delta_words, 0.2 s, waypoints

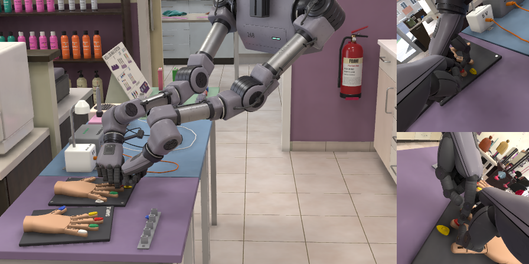R -270 716 1722, 0 100 -6, -8 -6 -100, 2, tips 15 33 109, 22 56 110, 5 45 63, -12 43 56, -28 40 50. L -201 707 1696, 0 99 14, 96 4 -28, 0, tips 27 -83 88, 27 -113 120, 5 -41 64, -11 -37 59, -27 -37 55. Base. Camera 739, -1 30 95, 100 2 0

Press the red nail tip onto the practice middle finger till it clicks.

R right 4 down 4 away 2 tipaway 0 close 2t503512495i499488493m500500501r500499502l500500501 L right 5 down 7 away 1 tipnear 1 tipright 2t500500500i500502501m500501500r500501501l501501501 B500500500
